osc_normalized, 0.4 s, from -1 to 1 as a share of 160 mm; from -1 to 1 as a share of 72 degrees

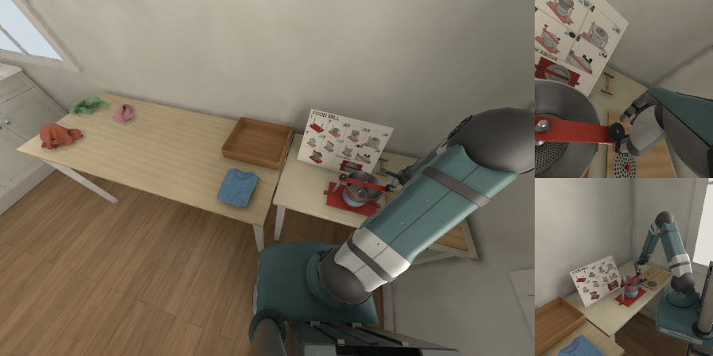R 438 -371 177, -1 1 -100, 70 -71 -1, 22, tips 5 19 124, 15 68 125, 7 44 75. Base. Head 2 56. Camera 8 174 864, 56 2 -83, 3 -100 0

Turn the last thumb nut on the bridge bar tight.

[-0.080, 0.183, -0.002, 0.001, -0.002, 0.018, 0.71, 0.013, 0.020, -0.003, 0.000, 0.000, 0.000, 0.000, 0.000, 0.000, 0.002, 0.000, 0.001, 0.000, 0.000]
